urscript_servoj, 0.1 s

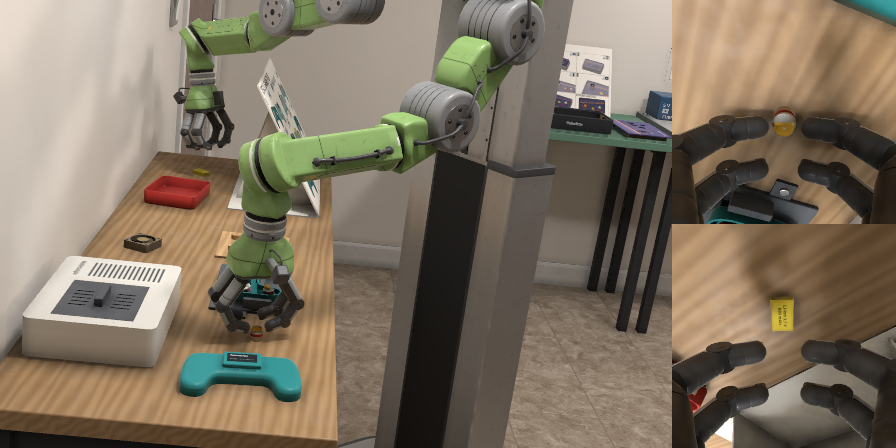R joints 81 5 56 17 143 109 -136, 135 -613 863, -7 20 -98, -94 -34 0, 24, tips 18 -20 131, 18 20 130, -18 20 130, -18 -20 131. L joints 0 6 19 60 151 105 -48, 498 176 813, -2 -7 -100, 97 -25 0, 22, tips 18 19 131, 18 -19 130, -18 -19 131, -18 19 131. Torso joints 842. Base. Camera 1200 1224 1380, -59 -75 -30, -80 59 11
servoj([1.4175, 0.0872, 0.9752, 0.2933, 2.4918, 1.8978, -2.3709]) # right
rq_move(207) # right
set_thumb([0.018, -0.020, 0.131]) # right
set_index([0.018, 0.020, 0.130]) # right
set_middle([-0.018, 0.020, 0.130]) # right
set_ring([-0.018, -0.020, 0.131]) # right
servoj([-0.0054, 0.0981, 0.3399, 1.0550, 2.6367, 1.8318, -0.8292]) # left
rq_move(211) # left
set_thumb([0.018, 0.019, 0.131]) # left
set_index([0.018, -0.019, 0.130]) # left
set_middle([-0.018, -0.019, 0.131]) # left
set_ring([-0.018, 0.019, 0.131]) # left
set_torso([0.842])
set_base([0.000, 0.000, 0.0000])

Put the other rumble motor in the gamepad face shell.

servoj([-0.0054, 0.0969, 0.3335, 1.0539, 2.6437, 1.8166, -0.8223]) # left
set_index([0.018, -0.018, 0.130]) # left
set_middle([-0.018, -0.019, 0.130]) # left
set_ring([-0.018, 0.019, 0.130]) # left
